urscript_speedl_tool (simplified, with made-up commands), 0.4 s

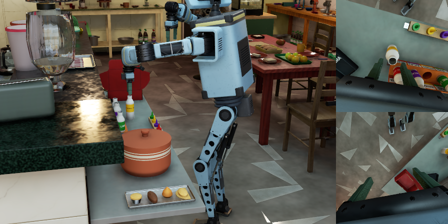R 24 498 2902, 0 100 0, -39 -1 -92, 110. L -230 742 2499, 0 100 -1, 21 -1 -98, 48. Base. Camera 917, 0 33 94, 100 0 0

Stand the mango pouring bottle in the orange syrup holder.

right: speedl(in_tool([0.000, 0.000, 0.000, 0.00, 0.00, 0.00]), a=5)
right: rq_move(0)
left: speedl(in_tool([-0.001, 0.001, 0.061, 0.00, 0.00, 0.00]), a=5)
left: rq_move(145)
set_base([0.000, 0.000, 0.000])
